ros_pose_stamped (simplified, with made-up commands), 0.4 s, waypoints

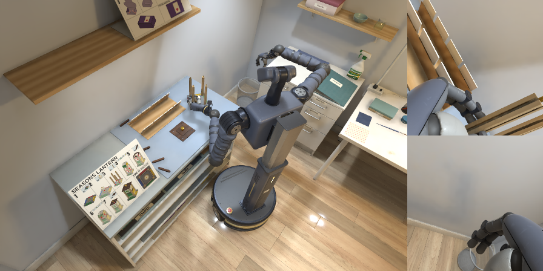R 560 -348 213, 0 1 -100, 100 9 0, 38, tips 15 20 125, 24 73 126, 6 73 125, -10 40 66, -21 39 59. L 557 212 129, 97 -24 0, -24 -96 14, 12, tips 14 -33 125, 23 -59 125, 6 -61 125, -10 -43 55, -22 -42 51. Base. Camera -632 795 1415, 52 -30 -79, -45 -89 4
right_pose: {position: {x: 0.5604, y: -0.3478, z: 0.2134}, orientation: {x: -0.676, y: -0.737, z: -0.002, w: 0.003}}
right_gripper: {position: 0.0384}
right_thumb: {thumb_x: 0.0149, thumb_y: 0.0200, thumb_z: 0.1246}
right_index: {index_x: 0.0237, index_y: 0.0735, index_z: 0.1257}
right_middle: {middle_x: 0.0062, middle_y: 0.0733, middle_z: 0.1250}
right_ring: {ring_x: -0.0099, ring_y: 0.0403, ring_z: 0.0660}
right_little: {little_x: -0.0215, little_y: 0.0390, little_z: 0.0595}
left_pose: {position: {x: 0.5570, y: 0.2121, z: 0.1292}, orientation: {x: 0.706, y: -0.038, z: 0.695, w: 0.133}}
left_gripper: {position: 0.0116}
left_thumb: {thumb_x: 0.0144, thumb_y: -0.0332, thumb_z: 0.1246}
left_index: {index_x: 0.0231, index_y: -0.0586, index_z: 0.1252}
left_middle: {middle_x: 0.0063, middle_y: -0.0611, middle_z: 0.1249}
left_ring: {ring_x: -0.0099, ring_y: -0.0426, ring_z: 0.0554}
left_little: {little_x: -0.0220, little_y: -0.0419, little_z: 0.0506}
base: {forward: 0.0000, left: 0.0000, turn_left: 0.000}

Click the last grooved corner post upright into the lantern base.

right_pose: {position: {x: 0.5604, y: -0.3477, z: 0.2134}, orientation: {x: -0.676, y: -0.737, z: -0.002, w: 0.003}}
right_gripper: {position: 0.0387}
right_thumb: {thumb_x: 0.0147, thumb_y: 0.0199, thumb_z: 0.1239}
right_index: {index_x: 0.0237, index_y: 0.0738, index_z: 0.1256}
right_little: {little_x: -0.0209, little_y: 0.0390, little_z: 0.0589}
left_pose: {position: {x: 0.5572, y: 0.2119, z: 0.1226}, orientation: {x: 0.706, y: -0.039, z: 0.695, w: 0.133}}
left_gripper: {position: 0.0000}
left_thumb: {thumb_x: 0.0174, thumb_y: -0.0602, thumb_z: 0.1136}
left_index: {index_x: 0.0211, index_y: -0.0456, index_z: 0.1192}
left_middle: {middle_x: 0.0052, middle_y: -0.0481, middle_z: 0.1190}
left_ring: {ring_x: -0.0099, ring_y: -0.0426, ring_z: 0.0574}
left_little: {little_x: -0.0210, little_y: -0.0409, little_z: 0.0526}
